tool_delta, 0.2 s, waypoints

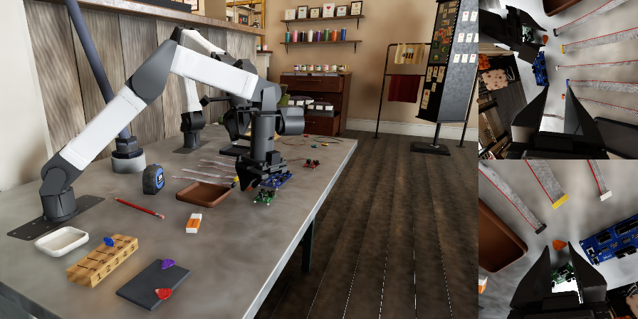R 24 312 743, -3 100 0, 77 2 64, 35. L -6 217 888, 30 84 -45, -53 54 66, 33. Camera 325, 0 31 95, 100 0 0

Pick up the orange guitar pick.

R498504490498499500500 L500500500500500500500
